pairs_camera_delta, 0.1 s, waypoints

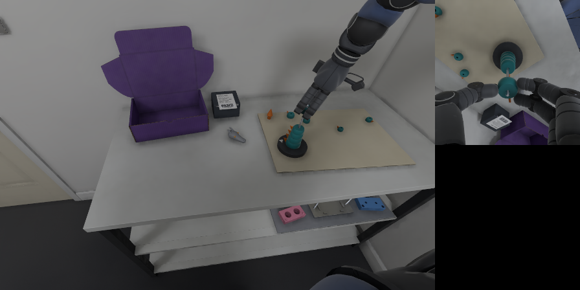R 290 -118 664, -19 57 80, -60 58 -56, 27, tips 0 -27 159, 15 24 160, -15 22 160. Base. Camera 594, 0 -69 -73

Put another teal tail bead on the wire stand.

position x=+0 y=+43 z=+45 rotation rx=+0.5 ry=+0.1 rz=+0.0 grip=-15 thumb thumb_x=+0 thumb_y=+5 thumb_z=-2 index index_x=+0 index_y=-5 index_z=-2 middle middle_x=+0 middle_y=-4 middle_z=-2 | base forward=+0 left=+1 turn_left=+0.0
